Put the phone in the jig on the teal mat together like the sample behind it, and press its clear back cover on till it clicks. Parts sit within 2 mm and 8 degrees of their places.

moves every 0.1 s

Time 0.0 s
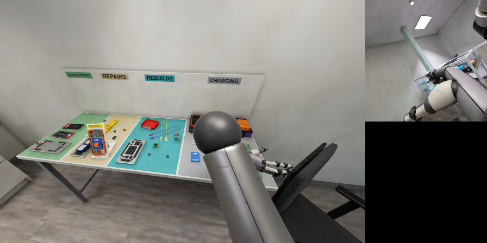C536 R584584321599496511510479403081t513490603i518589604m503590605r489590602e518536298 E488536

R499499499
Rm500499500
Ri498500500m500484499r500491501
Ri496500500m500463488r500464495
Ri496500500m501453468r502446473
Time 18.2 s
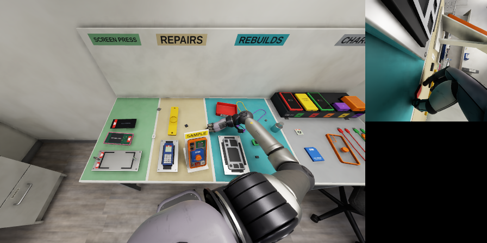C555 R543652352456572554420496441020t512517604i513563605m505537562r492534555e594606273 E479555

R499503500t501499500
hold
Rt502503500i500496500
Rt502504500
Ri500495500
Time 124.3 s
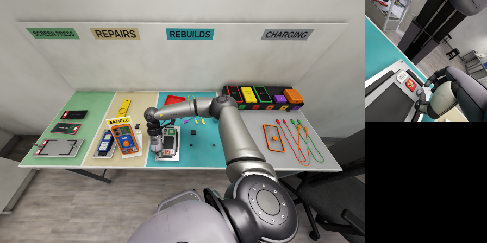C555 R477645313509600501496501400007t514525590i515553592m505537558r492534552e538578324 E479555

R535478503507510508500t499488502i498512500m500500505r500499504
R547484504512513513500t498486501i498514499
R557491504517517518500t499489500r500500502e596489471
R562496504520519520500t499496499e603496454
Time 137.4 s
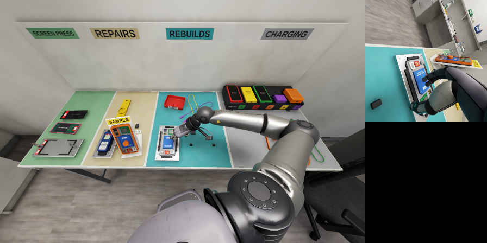C555 R500637327493598520405500468046t513510605i520570606m506568606r492534555e591579297 E479555

R549500499520462491500t500504500i500496500m500496500r499500500
R548500500518462486500i500497500r500500501
R547500501515461482500t500504500i500498500
R546500501511461479500t500508499i500496499m500496499r500500498
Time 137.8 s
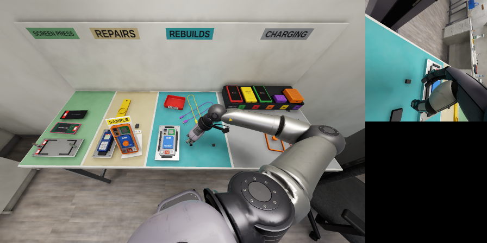C555 R519636327491592539433523429038t513514605i520566605m505564605r492534556e597575290 E479555

R546500502507461476500t500500499i500499500m500501500r500500499
R545499502504462474500t500498500m500501500r500500501
R544499502502462473500r500500501
R543499502501462473500
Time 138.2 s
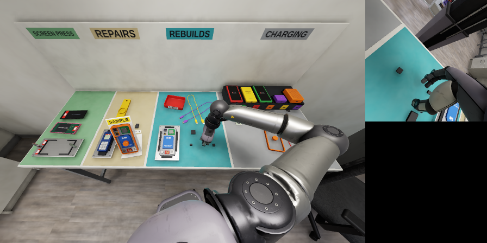C555 R534636328498591542479541411037t513515604i520565605m506564605r492534556e597574290 E479555

R542499503499462473500
R542499503498461473500
R542499503497461473500
R542499502497461474500
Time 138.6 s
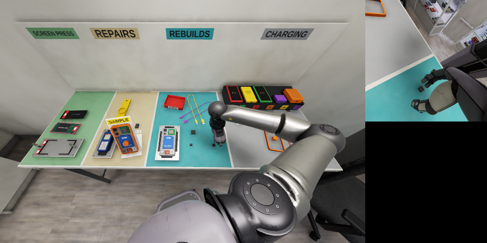C555 R549636328506591541532537413038t513514604i520565605m506564605r491534555e596574291 E479555

R541499502496462474500
R541499502495462475500
R541500502493462475500
R542500502492462475500
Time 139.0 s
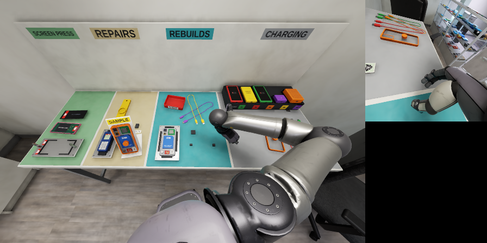C555 R564636329514590541575517436038t513514604i520565605m506564605r491534555e598574288 E479555

R542499501491462475500
R543499501491462476500
R543499501490461477500
R544499502489461477500
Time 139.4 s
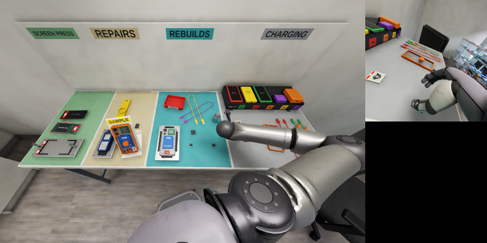C555 R579637329521590539596488475038t513514604i520565605m506564605r491534555e602572279 E479555

R544498502488462477500e509471467
R545498502486462479500
R546498503483462483500
R547498504480462489500
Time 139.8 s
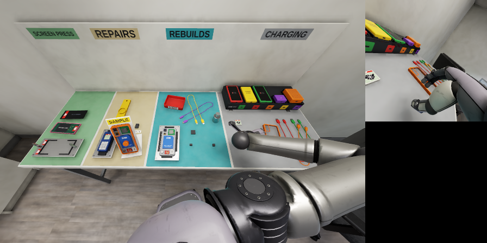C555 R593637330526590536593467516038t513514604i520565605m506564605r491534555e605561268 E479555

R548498504477462494500
R549498504475463500500e491455467
R549498504475464505500
R548498504478465509500
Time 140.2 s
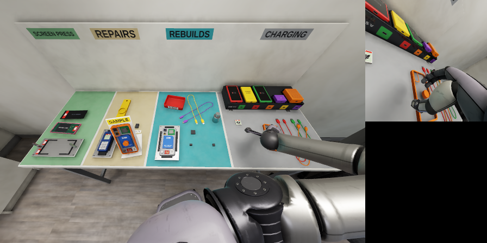C555 R611637330517597517571476566038t513514604i520565605m506565605r491534555e603547256 E479555

R547498505481467511500
R544500505487470510500
R539503505491474508500
R527509504495482505500
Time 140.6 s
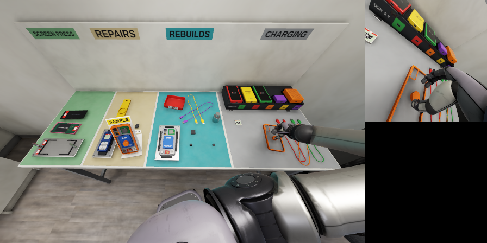C555 R627638331502600502544497590038t513514604i520565605m506565605r491534555e599539263 E479555

R517512502498490502500
R507510500
R502505500
hold
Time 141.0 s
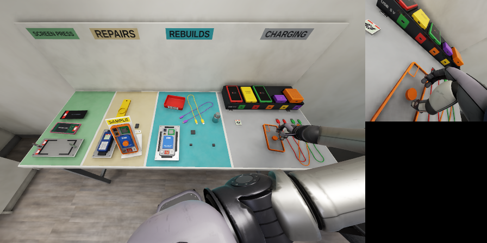C555 R631641331500600500536500593038t513514604i520565605m506565605r491534555e600542266 E479555

R499500500500500500500
hold
hold
hold
R498507500
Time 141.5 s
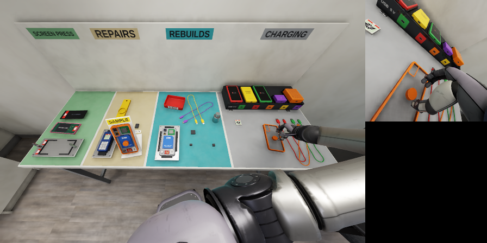C555 R631641331500600500536500593038t513514604i520565605m506565605r491534555e600542266 E479555

R497514500
R497518500
R498518500
R499513500
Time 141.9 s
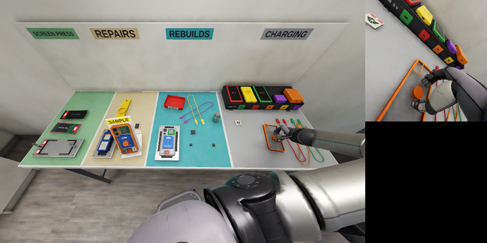C555 R631647331500600500536500593038t513514604i520565605m506565605r491534555e602547265 E479555

R499509500
hold
R498502500499500500500
hold
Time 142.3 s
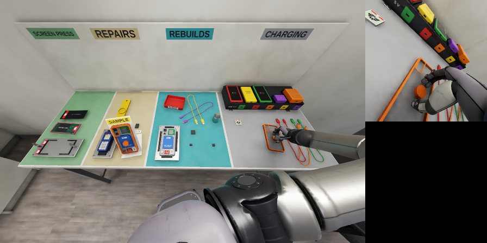C555 R631649331500600500536500593038t513514604i520565605m505565605r491534555e602549265 E479555

Rt500505500i500495500m500495500
hold
Rt500505500i500495500m500495500
Rt500504500i500494500m500495500
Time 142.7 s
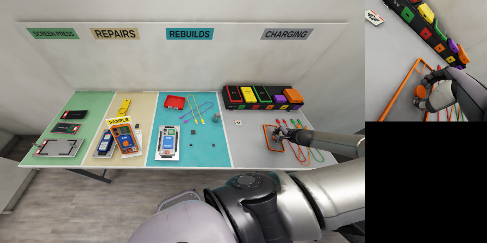C555 R631649331500600500536500593030t513519604i520563606m505560605r491534555e602549266 E479555

Rt500504500i500494500m500495500
Rt500504500i500493500m500495500
Rt500499500i500492499m500495500
Ri500491499m500495500
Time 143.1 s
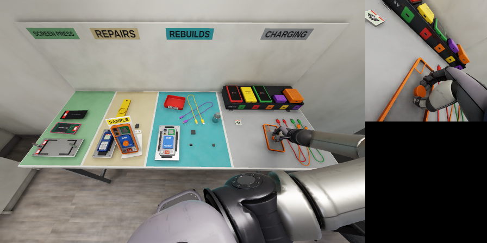C555 R631649331500600500536500593023t513520605i520556606m506555606r491534555e602549266 E479555

Ri499492499m500500499
Ri499496500m500501500
Rt500506499i499499499m500498499
Rt501511498i499497499m500495499r500500498
Rt501514497i499495498m499493498
Rr500500497
Ri499494498
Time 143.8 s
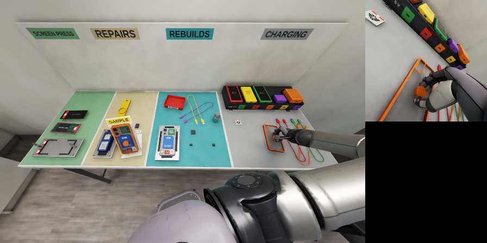C555 R631649331500600500536500593020t513521604i520553605m505553605r492534553e602549266 E479555

Rm500494498r500500498
Rr500500498
hold
Rr500500498
hold
R500499500r500501498
R499494500
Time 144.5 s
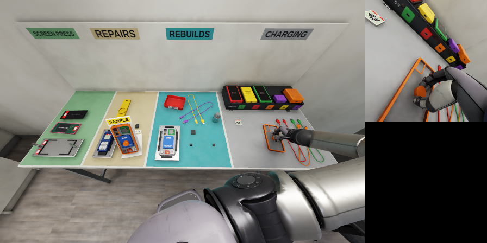C555 R631649331500600499536500593019t513521604i520553605m505553605r491535549e602548266 E479555

R499486500
R496475501r500501498
R492466501
R484459503500499500500
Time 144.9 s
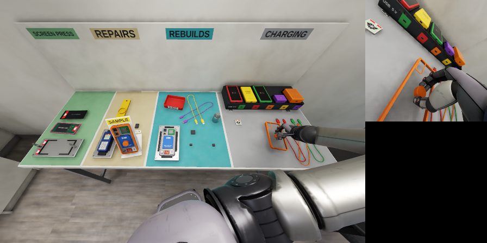C555 R630641331500600500536500593019t513521604i520553605m505553605r491536547e600542266 E479555

R474456505
R459458509500498500500
R445463512
R432474513500498500500
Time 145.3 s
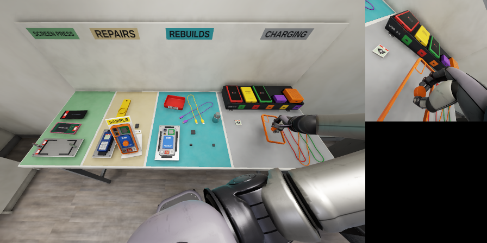C555 R616627335500600500535500594019t513521604i520553605m505553605r491536547e592529267 E479555

R424486513500497500500
R420495512e488489508
R419498511500497500500e492495510
R419499509500497500500e497501512
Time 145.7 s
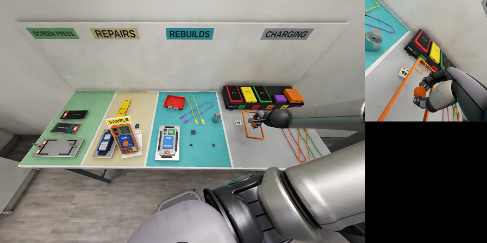C555 R593625339501600500532500595019t513521604i520553605m505553605r491536547e586523270 E479555

R418499507500497500500e508512510
R418500504500497501500e514522513
R419500501500497501500e519532517
R427500498e530553516
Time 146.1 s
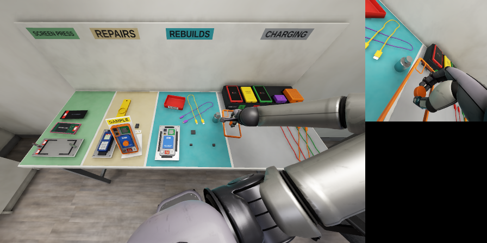C555 R563625341500600500529500596019t513521604i520553605m505553605r491536547e590529274 E479555

R435499497500498500500e538579515
R440498495500498500500e533600519
R436499493500497500500t500512497i500495499m500493497e516615529
R429499490e494620541
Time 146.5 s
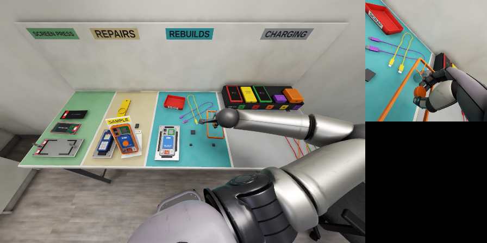C555 R541625340500600500526500596019t512521604i520553605m505553605r491536547e600559281 E479555

R422499487500498500500e468609552
R418499484500497500500e447584558
R416499481e434555561
R418499479500497499500e428531559
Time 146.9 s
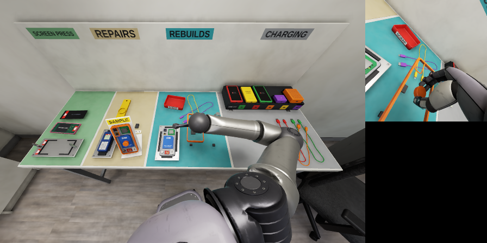C555 R515626335499600499524501597019t512521604i520553605m505553605r491536547e587590299 E479555

R421499478501497499500e425510555
R426502478501497500500e427496547
R436511480e435488536
R447520483500498500500e446486526
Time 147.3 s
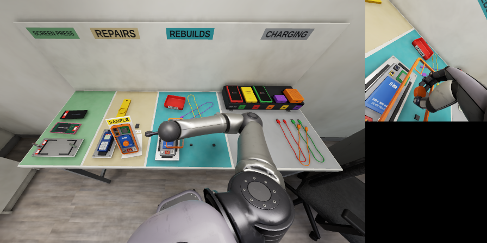C555 R491628328500600500521500598019t512521604i520553605m505553605r491536547e563592316 E479555

R463528487e461486517
R476531492e473490510
R488529495500499500500e485491506
R495523498
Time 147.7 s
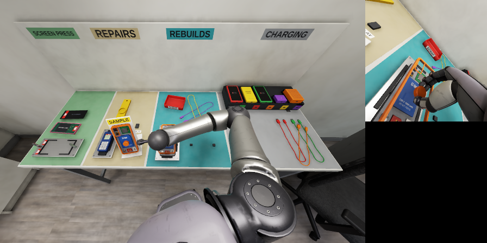C555 R483637326500600500520500598019t512521604i520553605m505553605r491536547e552588321 E479555

R498514499
hold
R500502499
hold
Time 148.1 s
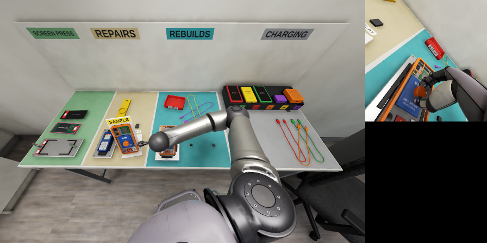C555 R483640326500600500520500598019t512521604i520553605m505553605r491536547e551588321 E479555

hold
hold
R500501499500501501500
R500503498500501503500
R500505498
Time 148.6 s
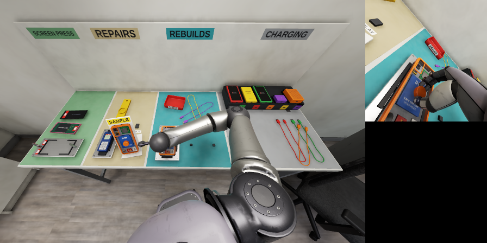C555 R483641326498600500521500598019t512521604i520553605m505553605r491536547e552588321 E479555

R500506499
R500505499
hold
R500501500500498500500
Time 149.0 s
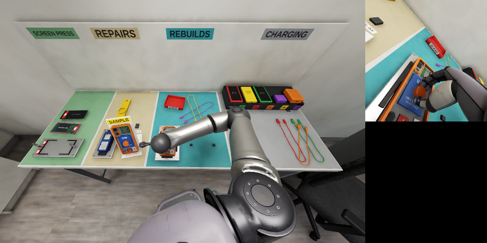C555 R483643326498600500521501598019t512521604i520553605m505553605r491536547e552589320 E479555

R500501500500497500500t502512497
R499500500500499500500
R498500499500502500500
R498500499500504500500
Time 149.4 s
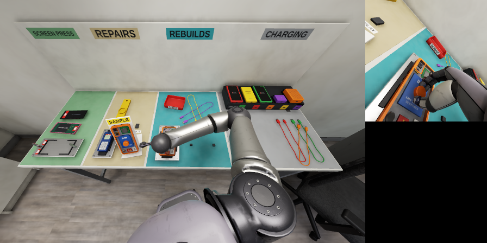C555 R483643326497600500520501598019t513521604i520553605m505553605r491536547e553589320 E479555

R499500498500504500500
R500500498500502500500
R501500498500499500500
R500500499
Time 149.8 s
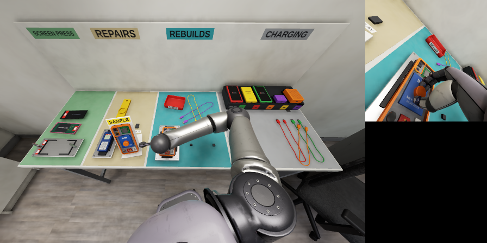C555 R483643325497600500522501597019t513521604i520553605m505553605r491536547e552589320 E479555

R499500500
R499503500
R499505500
R499507499
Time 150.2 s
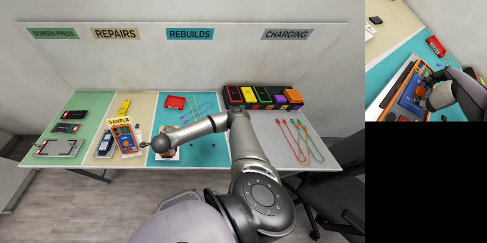C555 R483644326497600500521500598019t513521604i520553605m505553605r491536547e552589320 E479555

R499509498
R499511498
R500512498
hold
hold
R500512499
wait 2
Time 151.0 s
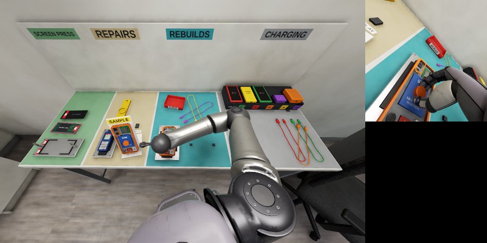C555 R483644327496600501521500598019t513521604i520553605m505552604r491536547e552589321 E479555

hold
R500508498
R500504498
R500501498
R500498498
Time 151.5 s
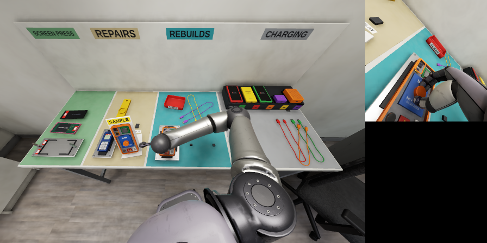C555 R483644326497600500521500598019t513521604i520553605m505553605r491536547e552589320 E479555

R500497498
R500496499
hold
hold
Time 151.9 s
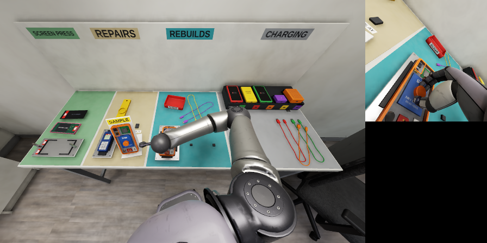C555 R483643326497600500521501598019t513521604i521553605m505553605r491536547e552588321 E479555

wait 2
R499496499
R499494499
R499493498501498499500
R499494498502497499500
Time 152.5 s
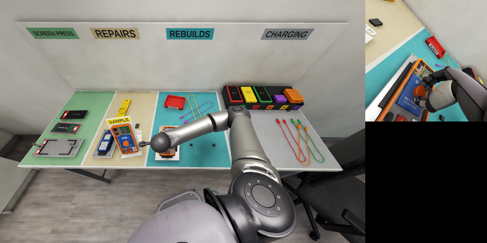C555 R483642326497600500521501598019t513521604i521553605m505553605r491536547e552588321 E479555

R500496498502497499500
hold
hold
hold
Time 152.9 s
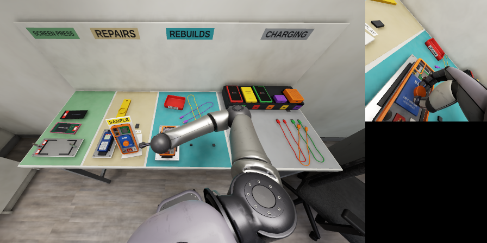C555 R483640325498600502518499598019t513521604i521553605m505553605r491536547e552587321 E479555

R498502500
R497504500500499500500
R497506500e500505499
R498506499e500507498
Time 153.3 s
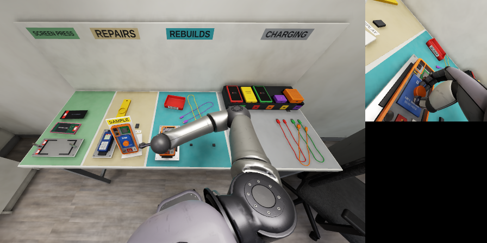C555 R483642326498600501517499598019t513521604i521553605m505553605r491536547e552587321 E479555

R499504499
R500503499
R500502500500499500500
R500501500500497500500
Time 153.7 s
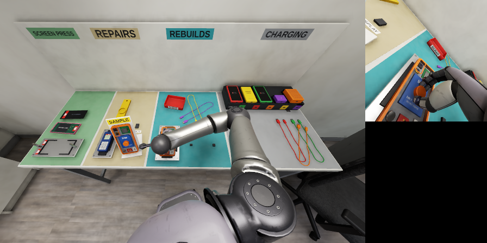C555 R483643325498600501517499599019t513521604i521553605m505553605r491536547e552589320 E479555

R499500500500499500500
R499500499500501500500
R498500499500504500500
R499500498500504500500
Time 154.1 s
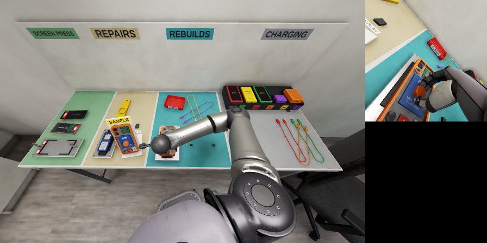C555 R483643326498600501517499598019t513521604i521553605m505553605r491536547e552589320 E479555

R500500498500502500500
R501500498500499500500
R500500499
R499500500
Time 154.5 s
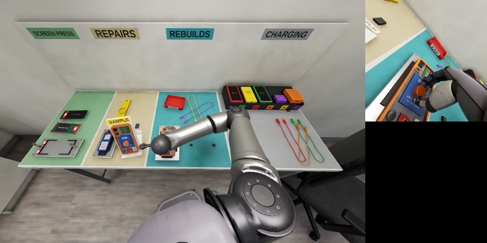C555 R483644325498600501518499598019t513521604i521553605m505553605r491536547e552589320 E479555

R499503500
R499505500
R499507499t500511498i498493498
R499509499
